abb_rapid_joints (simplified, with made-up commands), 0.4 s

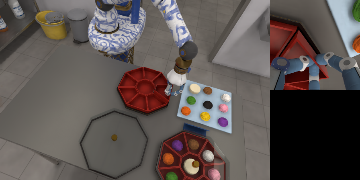R joints -70 53 -23 68 10 57 23, 416 495 55, 19 -2 -98, 86 49 16, 0, tips 0 -8 143, 8 4 143, -6 1 142. Torso joints 534. Base. Camera 929 418 757, -55 -11 -83, -30 95 7
MoveAbsJ [-70.5,53.2,-22.6,67.5,9.8,56.5,23.2], v10, fine, tool0;
g_MoveTo 0.0;
Set_thumb [0.0,-8.2,142.9];
Set_index [8.4,4.2,143.1];
Set_middle [-5.5,1.3,142.0];
Set_torso [533.9];
Set_base [0.0,0.0,0.0];

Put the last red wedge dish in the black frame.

MoveAbsJ [-70.4,53.3,-22.4,69.4,9.9,54.4,23.0], v40, fine, tool0;
g_MoveTo 4.6;
Set_thumb [0.0,3.6,134.9];
Set_index [-10.9,-6.2,129.6];
Set_middle [12.3,-6.7,129.0];
Set_base [-0.1,0.0,0.0];
